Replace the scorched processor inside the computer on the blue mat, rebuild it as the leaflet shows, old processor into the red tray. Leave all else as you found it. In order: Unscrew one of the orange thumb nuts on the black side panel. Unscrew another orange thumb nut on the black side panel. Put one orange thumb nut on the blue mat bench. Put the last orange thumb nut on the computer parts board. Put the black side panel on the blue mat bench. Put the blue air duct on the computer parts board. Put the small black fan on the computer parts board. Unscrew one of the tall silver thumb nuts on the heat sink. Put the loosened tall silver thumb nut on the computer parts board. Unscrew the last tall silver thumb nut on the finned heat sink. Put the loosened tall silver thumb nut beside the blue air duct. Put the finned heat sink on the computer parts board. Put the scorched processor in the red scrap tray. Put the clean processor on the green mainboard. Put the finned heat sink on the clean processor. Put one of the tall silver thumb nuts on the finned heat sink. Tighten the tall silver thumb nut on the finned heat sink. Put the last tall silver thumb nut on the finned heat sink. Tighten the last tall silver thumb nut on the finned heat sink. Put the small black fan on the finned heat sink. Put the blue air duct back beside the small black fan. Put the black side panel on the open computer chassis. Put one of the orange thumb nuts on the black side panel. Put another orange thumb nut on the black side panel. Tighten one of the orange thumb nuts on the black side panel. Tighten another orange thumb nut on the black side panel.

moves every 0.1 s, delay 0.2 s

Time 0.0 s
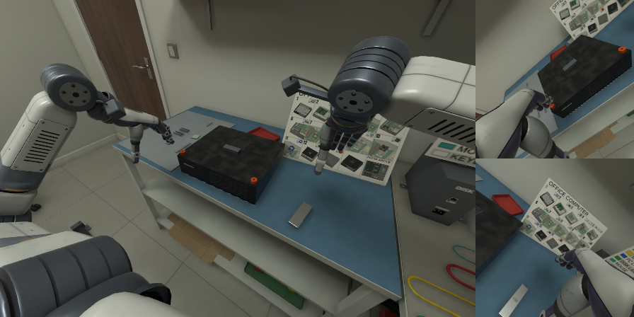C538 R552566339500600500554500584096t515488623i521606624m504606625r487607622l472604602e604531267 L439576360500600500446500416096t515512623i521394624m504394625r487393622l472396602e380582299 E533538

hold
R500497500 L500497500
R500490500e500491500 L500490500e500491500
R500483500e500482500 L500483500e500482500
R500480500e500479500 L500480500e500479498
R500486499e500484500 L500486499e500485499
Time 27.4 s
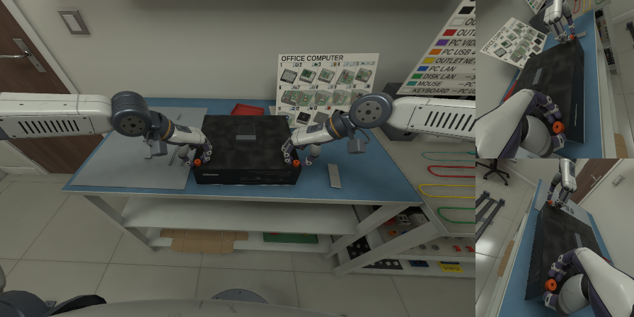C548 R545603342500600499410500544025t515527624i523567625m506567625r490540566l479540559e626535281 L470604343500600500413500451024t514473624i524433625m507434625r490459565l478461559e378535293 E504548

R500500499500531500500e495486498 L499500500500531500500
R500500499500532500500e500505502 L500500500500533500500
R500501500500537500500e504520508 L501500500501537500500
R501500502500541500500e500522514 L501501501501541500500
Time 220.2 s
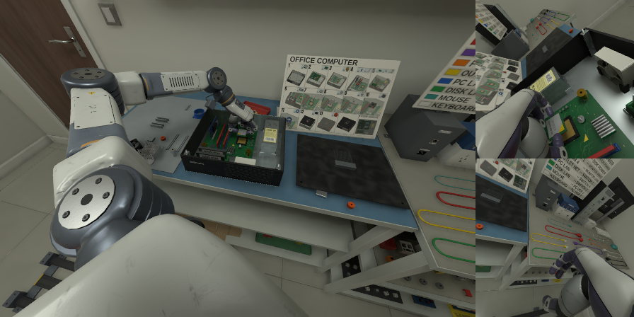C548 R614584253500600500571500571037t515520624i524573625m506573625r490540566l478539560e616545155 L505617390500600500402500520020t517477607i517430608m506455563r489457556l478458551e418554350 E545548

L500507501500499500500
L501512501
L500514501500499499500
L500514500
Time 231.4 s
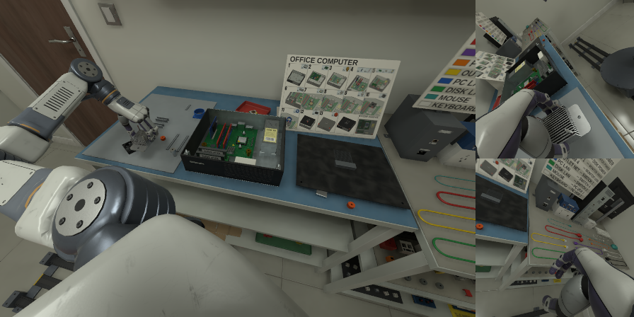C548 R614584253500600500571500571037t515520624i524573625m506573625r490540566l478539560e616545155 L417603373501600500402501520053t515488624i523421625m506421625r490457556l478458551e384570304 E545548

L563494513
L566499513499501500500
L567499513
L567500512
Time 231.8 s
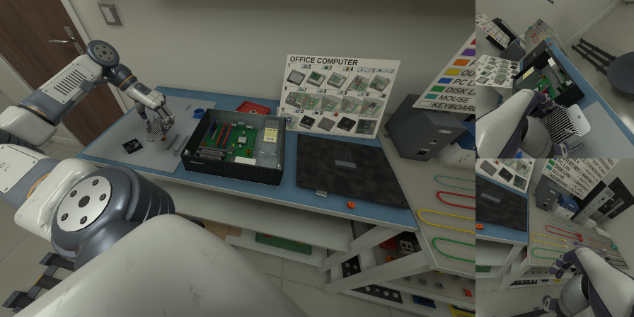C548 R614584253500600500571500571037t515520624i524573625m506573625r490540566l478539560e616545155 L435596377500600500402500520053t515488624i523421625m506421625r490457556l478458551e386565312 E545548

L566500512
L566500513
L567499513501500500500
L567500513
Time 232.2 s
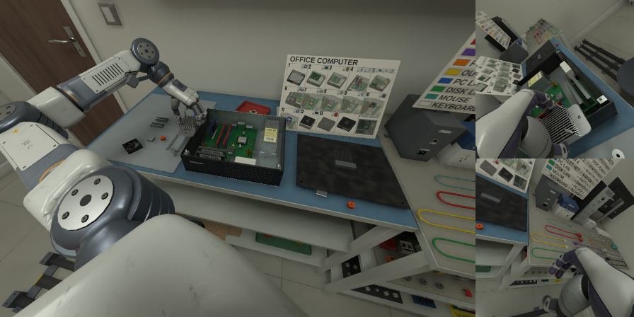C548 R614584253500600500571500571037t515520624i524573625m506573625r490540566l478539560e616545155 L462596382500600499402500521053t515488624i523421625m506421625r490457556l478458551e394560325 E545548

L566500513
L564505513
L557512511t502482498
L539523508e526496518
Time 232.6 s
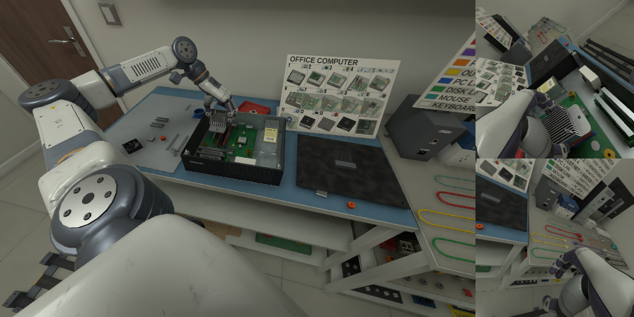C548 R614584253500600500571500571037t515520624i524573625m506573625r490540566l478539560e616545155 L488596387500600499402500521053t515488624i523421625m506421625r490457556l478458551e406556341 E545548

L519530504e514499508
L505535502501500499500e505501502
L500534501
L499522501
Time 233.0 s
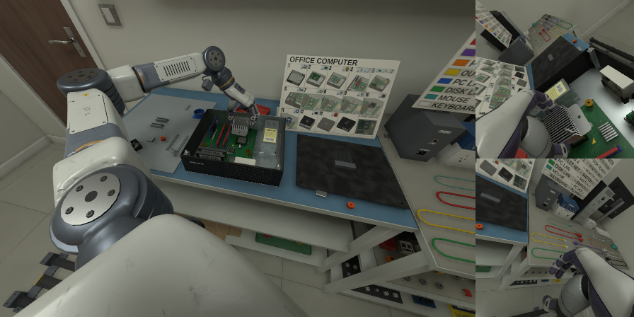C548 R614584253500600500571500571037t515520624i524573625m506573625r490540566l478539560e616545155 L505604390499600499402500521053t516489624i523421625m506421625r490457556l478458551e417555349 E545548

L499509500
hold
hold
hold
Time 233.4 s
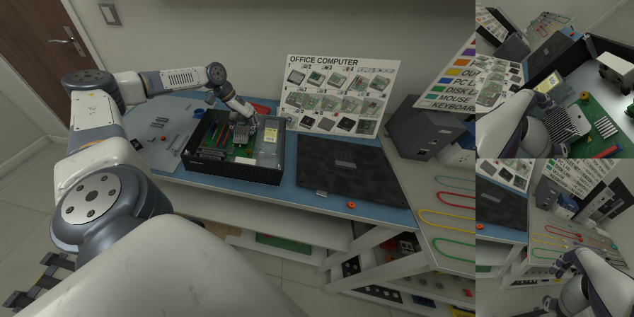C548 R614584253500600500571500571037t515520624i524573625m506573625r490540566l478539560e616545155 L505613390500600500402500521053t516489624i523421625m506421625r490457556l478458551e418555350 E545548

L500501500
L500503500
L500505500t500481498
L500506500
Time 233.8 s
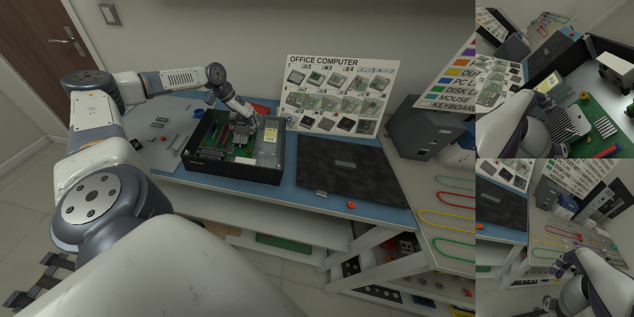C548 R614584253500600500571500571037t515520624i524573625m506573625r490540566l478539560e616545155 L505613390500600500402500521053t516489624i523421625m506421625r490457556l478458551e418555350 E545548

L500506500
L500506500
L500505500
L500505500
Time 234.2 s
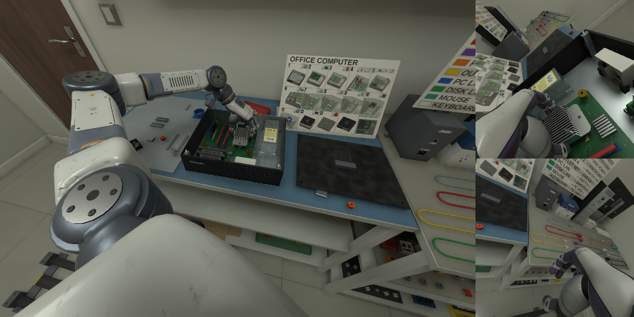C548 R614584253500600500571500571037t515520624i524573625m506573625r490540566l478539560e616545155 L505616391500600500402500521053t515489624i523421625m506421625r490457556l478458551e418556350 E545548

L500506500
L500506500
L500504500
L500502500500501500500
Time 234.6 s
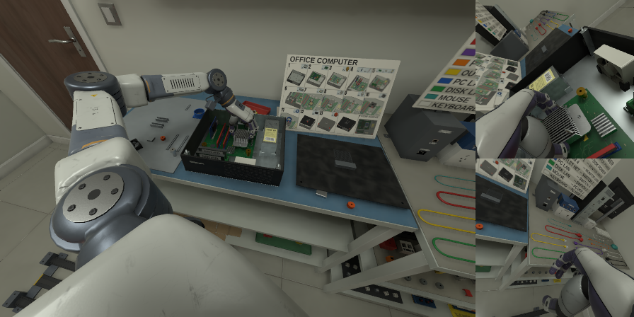C548 R614584253500600500571500571037t515520624i524573625m506573625r490540566l478539560e616545155 L505618391500600500402500521053t515489624i523421625m506421625r490457556l478458551e419556350 E545548

hold
L500500500
hold
hold
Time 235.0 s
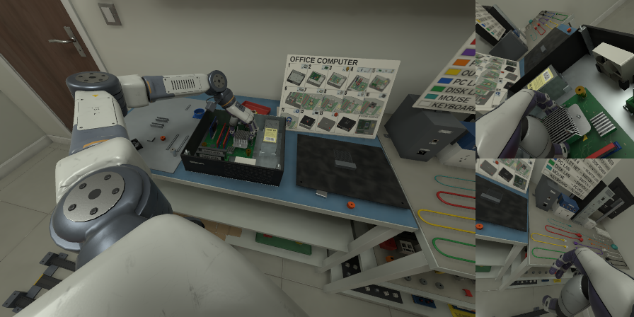C548 R614584253500600500571500571037t515520624i524573625m506573625r490540566l478539560e616545155 L505619391500600500402500522053t515489624i523421625m506421625r490457556l478458551e419556350 E545548

L500500500t500487499i500506500m500507499
Lt500496500i500502500m500502500
Lt500501500i500499500m500499500
Lt500503500i500497500m500497500
Lt500505500i500494500m500494500
Lt500508500i500491500m500490500r500501502l501502503
Lt500505500i500493500m500493500r500502506l500502505
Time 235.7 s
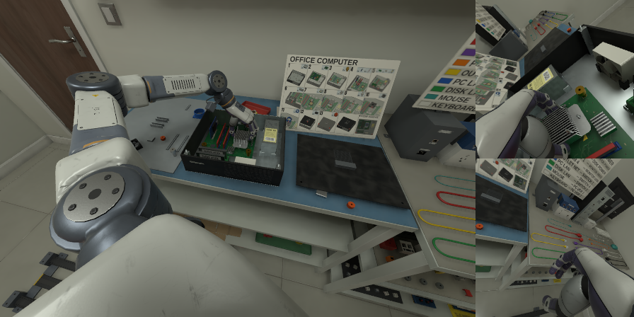C548 R614584253500600500571500571037t515520624i524573625m506573625r490540566l478539560e616545155 L505619391500600500402500522057t515491625i523419625m506419626r490457556l478458551e419556350 E545548

Lt500502500r500502505l500501504
Lr500503504l500500502
Lt500499500r500502503l501500502
Lr500501503
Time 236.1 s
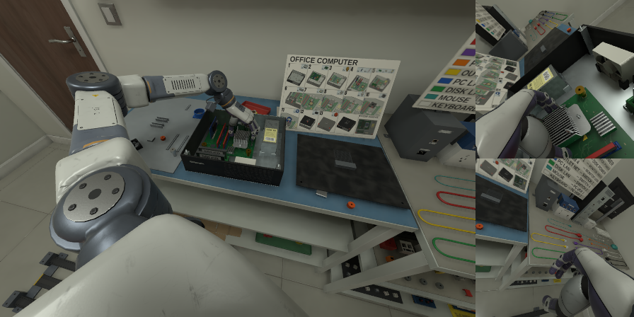C548 R614584253500600500571500571037t515520624i524573625m506573625r490540566l478539560e616545155 L505619391500600500402500522071t515497625i524411626m506411626r490459561l478460555e419556350 E545548

Ll500500502
Lr500500502l500500502
Lr500499502
L500498500
L500493500l500500501
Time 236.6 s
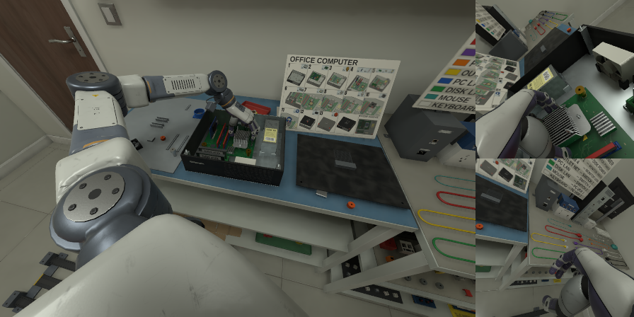C548 R614584253500600500571500571037t515520624i524573625m506573625r490540566l478539560e616545155 L505619391500600500402500522071t515496625i524410626m506411626r490461565l478460558e419556350 E545548

L500484500
L500471500
L500461499
L500454500
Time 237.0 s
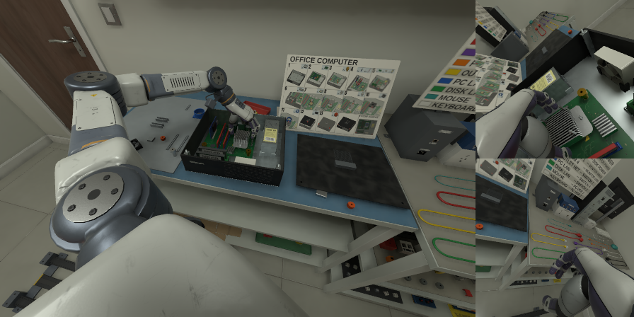C548 R614584253500600500571500571037t515520624i524573625m506573625r490540566l478539560e616545155 L505615391500600500402500522071t515496625i524410626m506411626r490460566l478460559e419556350 E545548

L500459500
L500474500
L500490500
hold
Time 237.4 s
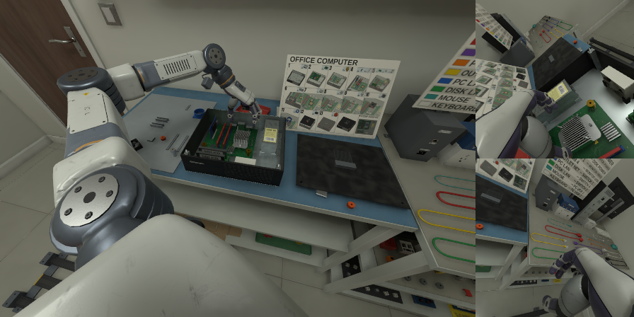C548 R614584253500600500571500571037t515520624i524573625m506573625r490540566l478539560e616545155 L505599391501600500402501522071t515496625i524410626m506410626r490460566l478460559e418554350 E545548

hold
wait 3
Lt500502500i499497500m499507498
Lt500507500i496492500m498527488
Lt500513499i493487499m499540470
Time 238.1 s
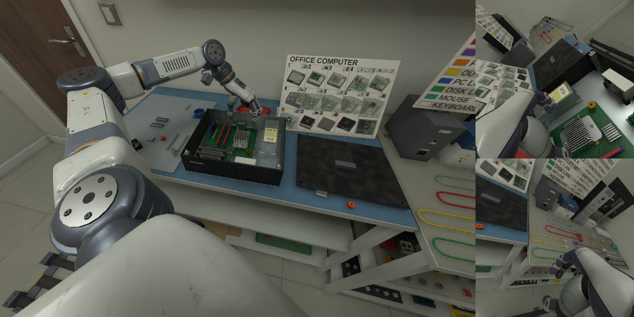C548 R614584253500600500571500571037t515520624i524573625m506573625r490540566l478539560e616545155 L505598391500600500402500522071t515496625i523410626m506411626r490460566l478460559e418554350 E545548

Lt500514498i493487498m501536457
Lm502520465
hold
Lm500502493
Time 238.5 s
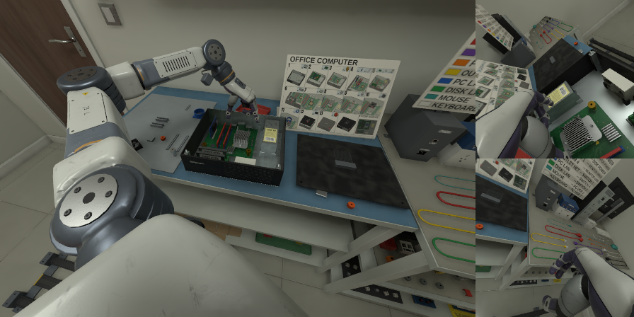C548 R614584253500600500571500571037t515520624i524573625m506573625r490540566l478539560e616545155 L505598391500600500402500522070t515509623i516395624m506454589r490460566l478460559e418554350 E545548

Lm500500495
hold
hold
L483499495t500485502i500509502
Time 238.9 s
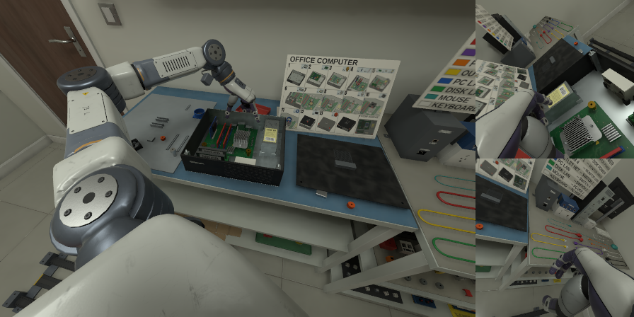C548 R614584253500600500571500571037t515520624i524573625m506573625r490540566l478539560e616545155 L505598391500600500402500522072t515512623i515394624m506457576r490460566l478460559e418554350 E545548

L466499490t500482502i500512502
L453498486t500484501i500512501
L454499486500501500500t500489500i500512500
L455499486t500488500i500511500
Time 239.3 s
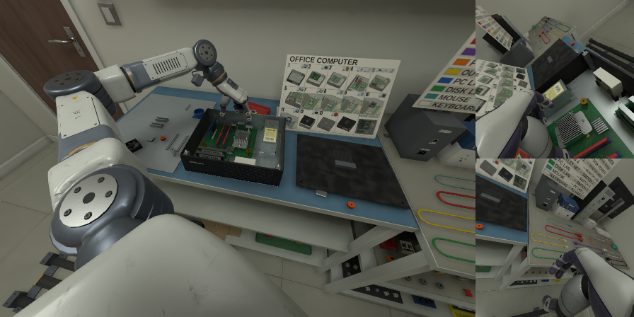C548 R614584253500600500571500571037t515520624i524573625m506573625r490540566l478539560e616545155 L496598388500600500402500522053t515498625i515404626m506456575r490460566l478460559e413555346 E545548

L456499487t500486500i500512500
L456499487t500487500i500511500e476511471
L454499486t500490500i500511500e477512471
L455499486500501500500t500493500i500512500e480511472
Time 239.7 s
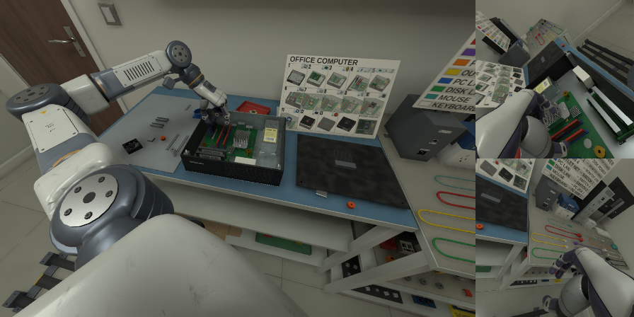C548 R614584253500600500571500571037t515520624i524573625m506573625r490540566l478539560e616545155 L479597383500600500403500523031t515484625i515418626m506456575r490460566l478460559e401557335 E545548

L454499487t500499499i500505499m500500499e481508471
L456499487499501501500t500498500i499504500m500500499e484508473
L455500486499501501500t500496499i500505499e485509472
L456501487t501489498i501511498m500500497r500500497l501500498e487509473
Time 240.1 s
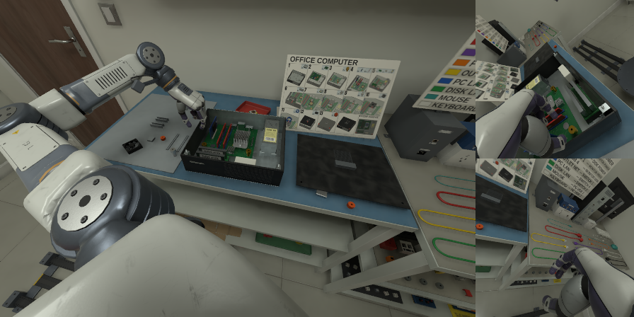C548 R614584253500600500571500571037t515520624i524573625m506573625r490540566l478539560e616545155 L461597377501600500403501523018t515476624i516430625m506456574r490460566l478460559e392561323 E545548

L457504488500501500500t500499500i500503500m500500501r499500500l501500500
L466511490t501494499i501506499m500500499r500500499l501500499
L477519493t499505501i499495501m500500502r500500502l500500501
L488524496
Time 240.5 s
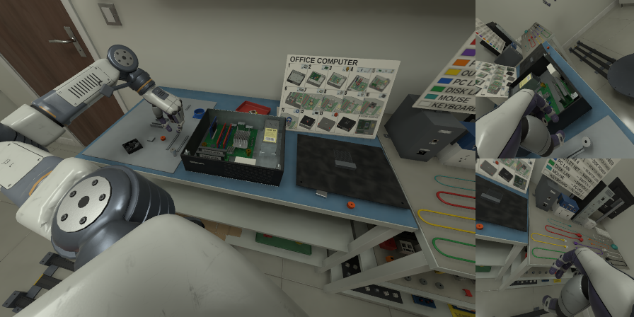C548 R614584253500600500571500571037t515520624i524573625m506573625r490540566l478539560e616545155 L444598372501600500403500525009t515470623i516436625m506457573r490460565l479460558e387565312 E545548

L494525499
L499525500
L500524500
L500515500
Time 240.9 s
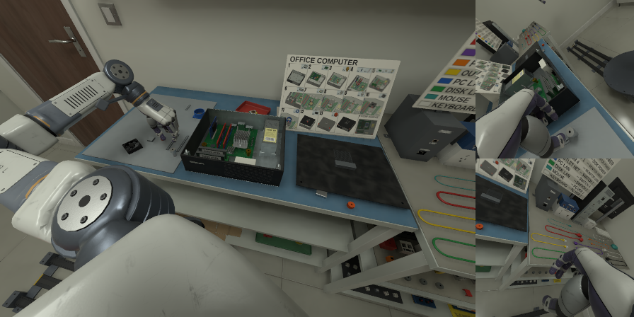C548 R614584253500600500571500571037t515520624i524573625m506573625r490540566l478539560e616545155 L439607371500600500403500525014t515474624i515433625m506456574r490460566l479460559e385566307 E545548

L500506500
hold
hold
L499511501e501504501
L499520501e501505501
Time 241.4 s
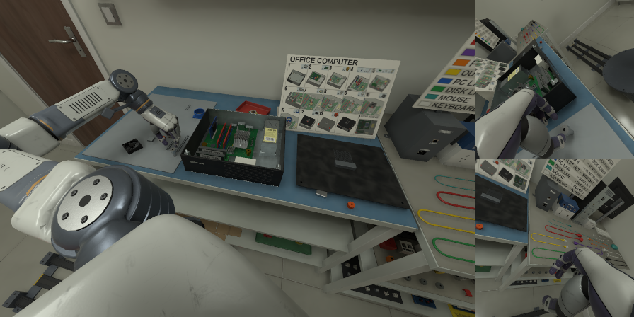C548 R614584253500600500571500571037t515520624i524573625m506573625r490540566l478539560e616545155 L439612371500600500403500525015t515474624i515432625m506456574r490460566l479460559e385566307 E545548

L499521501
L500512500t500495500i500504500
L500505500
hold
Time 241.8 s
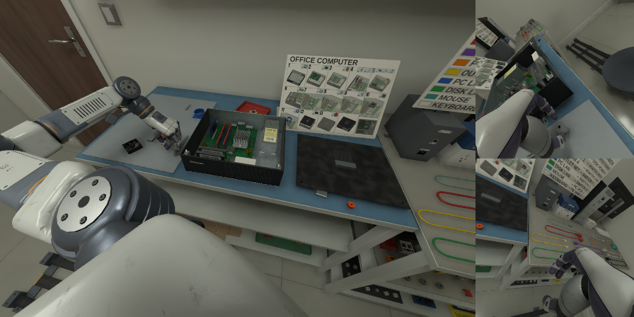C548 R614584253500600500571500571037t515520624i524573625m506573625r490540566l478539560e616545155 L439618371500600500403500525015t515474624i515432625m506456574r490460566l479460559e385567307 E545548

Lt500496500i500504500
Li500504500
Lt500497500i500504500
Li500503499
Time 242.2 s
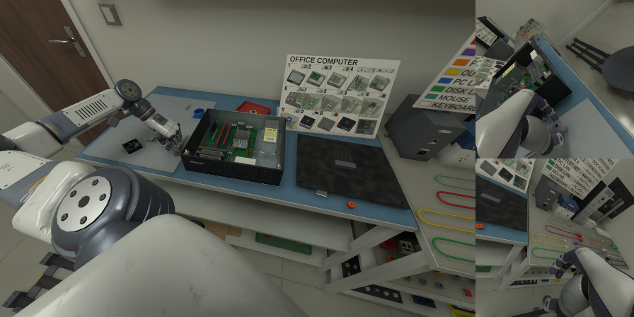C548 R614584253500600500571500571037t515520624i524573625m506573625r490540566l478539560e616545155 L439619371500600500403500525008t515469624i515436625m506456574r490460566l479460559e385568307 E545548

Lt501492498i501507498m500500498r500500498l500500499
Lt501487496i502512496m500500497r500500497l501500497
Lt501486495i502512496m500500497
Lt501486496i502514496m500500497r500500497
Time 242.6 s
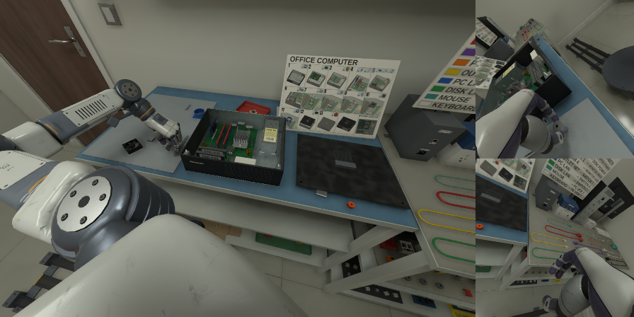C548 R614584253500600500571500571037t515520624i524573625m506573625r490540566l478539560e616545155 L439619371500600500403500525006t515468625i515438625m506456574r490460566l479460559e385568307 E545548

Lm500500497r500500497l500500498
Lt502487496m500500497l500500498
Lm500500497r500500497l500500498
Lm500500497r500500497l500499498
